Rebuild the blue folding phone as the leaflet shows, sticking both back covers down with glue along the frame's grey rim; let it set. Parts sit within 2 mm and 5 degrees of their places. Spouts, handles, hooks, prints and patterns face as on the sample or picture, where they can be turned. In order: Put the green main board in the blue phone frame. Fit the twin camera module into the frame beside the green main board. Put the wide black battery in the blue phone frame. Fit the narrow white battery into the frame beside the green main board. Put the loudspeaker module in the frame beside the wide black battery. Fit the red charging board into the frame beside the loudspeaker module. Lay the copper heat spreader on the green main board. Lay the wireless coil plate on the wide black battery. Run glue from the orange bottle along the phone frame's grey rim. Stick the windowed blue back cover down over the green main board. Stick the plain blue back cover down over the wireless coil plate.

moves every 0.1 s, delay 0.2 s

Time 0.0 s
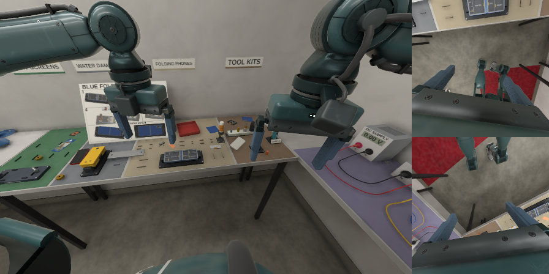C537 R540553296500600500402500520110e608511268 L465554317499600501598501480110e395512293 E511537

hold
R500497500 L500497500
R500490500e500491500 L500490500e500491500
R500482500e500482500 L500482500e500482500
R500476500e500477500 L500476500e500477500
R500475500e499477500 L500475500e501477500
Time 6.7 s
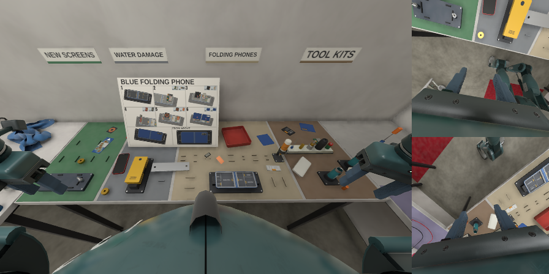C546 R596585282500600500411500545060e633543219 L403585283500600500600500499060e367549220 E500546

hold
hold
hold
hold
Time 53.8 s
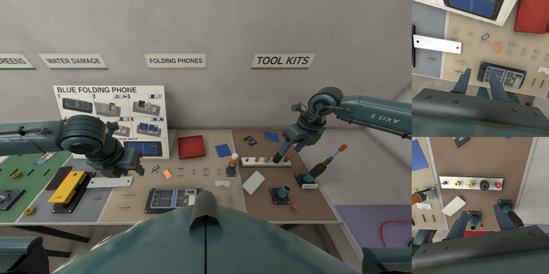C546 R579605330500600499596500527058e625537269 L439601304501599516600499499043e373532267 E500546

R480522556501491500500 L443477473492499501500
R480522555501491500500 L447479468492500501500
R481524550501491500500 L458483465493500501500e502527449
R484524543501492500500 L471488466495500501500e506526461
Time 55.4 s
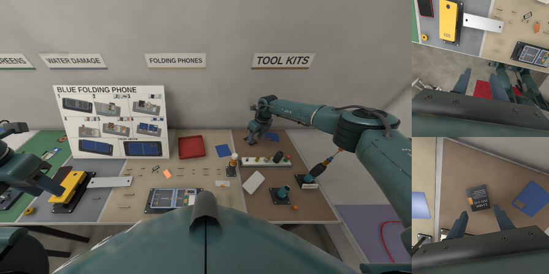C546 R565634369500600500587500549058e587553302 L404586283500600500600500500043e366549219 E500546

hold
R500500500
hold
hold
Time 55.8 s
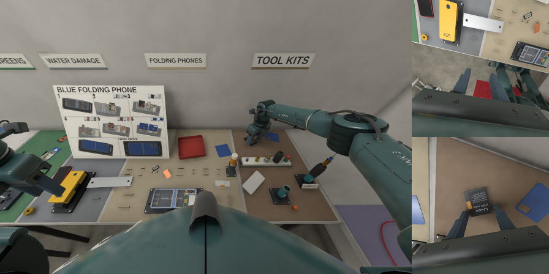C546 R565638370500600500587500549058e585556302 L404586283500600500600500500043e366549219 E500546

R500501500
R500503500
R500504500
R500504500
R500503500
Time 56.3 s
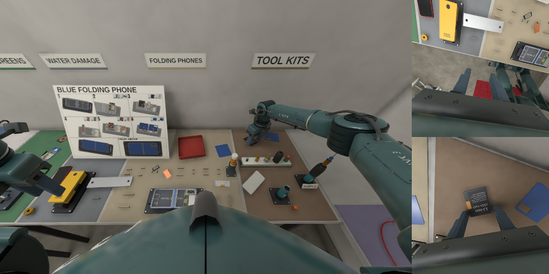C546 R565638370500600501587500549058e585557302 L404586283500600500600500500043e366549219 E500546

R500503500
R500504500
R500505500
R500500500
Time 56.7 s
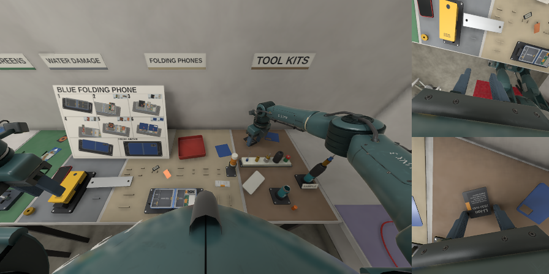C546 R565640370500600501587500549058e584557302 L404586283500600500600500500043e366549219 E500546

hold
hold
hold
hold
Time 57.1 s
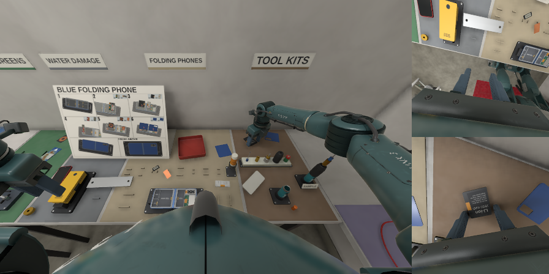C546 R565640369500600500587500549057e584557302 L404586283500600500600500500043e366549219 E500546

hold
R500499500
R500498500500500500482
hold
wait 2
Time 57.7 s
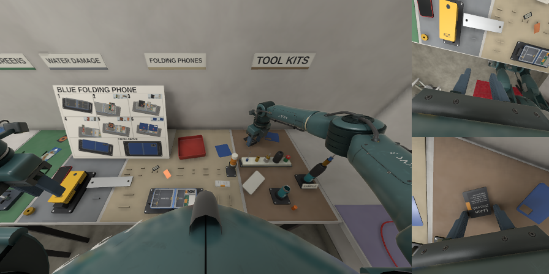C546 R565639370500600501587500549053e584557302 L404586283500600500600500500043e366549219 E500546

hold
hold
R500487500500500500490
R500472500
R500456500
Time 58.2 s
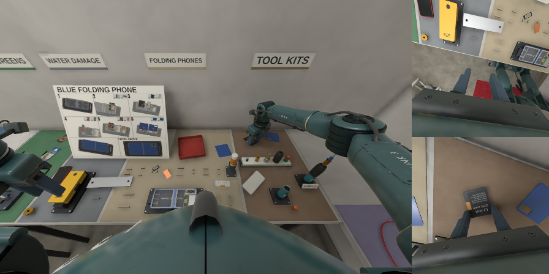C546 R565639369500600500587500549047e584557302 L404586283500600500600500500043e366549219 E500546

R500446498500499501500
R499440494499494500500
R497443487499488500500
R494457477500477500500
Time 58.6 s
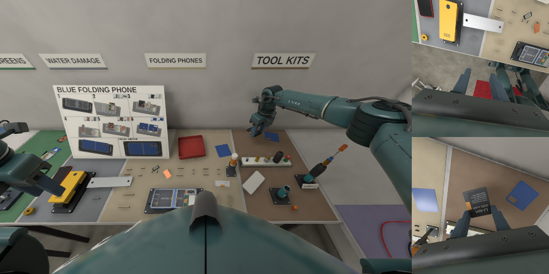C546 R565619369499600501587500550047e591548301 L404586283500600500600500500043e366549219 E500546

R492473469500468500500
R490487465499465500500
R489494464499464500500
R490498464500463500500
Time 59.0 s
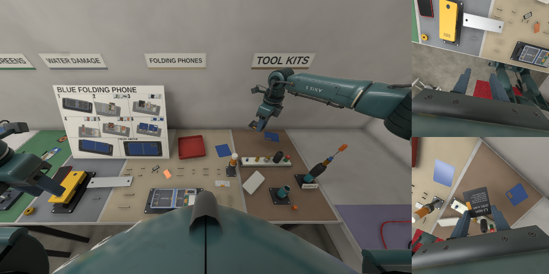C546 R562602359500600501563499578047e601538296 L404586283500600500600500500043e366549219 E500546

R490499465500463500500e515495487
R490500465499463500500
R489501464498464500500
R490500464499464500500
